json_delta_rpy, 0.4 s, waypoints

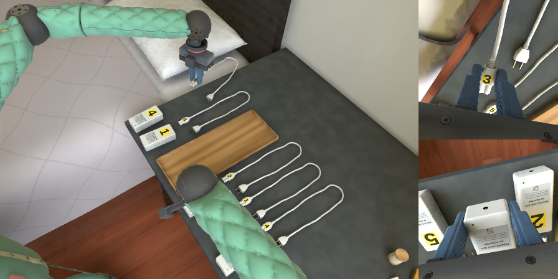R 557 -131 75, 8 -1 -100, 12 99 0, 50. L 863 279 79, -8 -2 -100, 29 -96 0, 19. Camera 375 -361 859, 37 43 -82, 76 -65 0

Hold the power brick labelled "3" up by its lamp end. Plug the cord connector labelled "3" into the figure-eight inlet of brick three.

{"right": {"position": {"x": 72.0, "y": 53.2, "z": 44.6}, "rotation": {"roll": -0.2, "pitch": -0.4, "yaw": 4.9}, "grip": 0.36}, "left": {"position": {"x": 4.2, "y": -31.4, "z": 87.4}, "rotation": {"roll": 0.0, "pitch": 0.1, "yaw": -0.5}, "grip": 0.00}}
